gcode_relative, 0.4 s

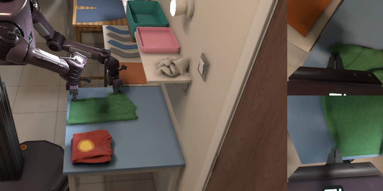R 309 95 14, 0 -4 -100, 0 -100 4, 4. L 559 154 15, 14 0 -99, 50 -86 7, 4. Base. Camera 407 -1314 1203, 17 76 -63, 99 -15 9

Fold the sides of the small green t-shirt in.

T1 G91 G1 X0.3 Y-2.2 Z10.8 A2.2 B-0.4 C-0.4 S3.9
T2 G91 G1 X-0.4 Y-4.0 Z23.3 A2.4 B-0.5 C-4.7 S3.7
